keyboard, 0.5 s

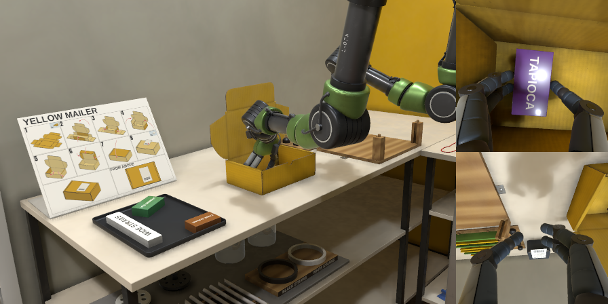R 335 340 1550, -28 91 32, -75 0 -67, 28, tips 0 -23 145, 12 22 146, -12 22 146. L 77 481 1378, -23 94 26, 75 0 66, 58, tips 0 38 145, 12 -37 147, -12 -37 147. Base. Camera 1306, -1 28 96, 100 5 0

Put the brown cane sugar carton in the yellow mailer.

R> x1 L> a2 r42 s1 thumb 0 1 0
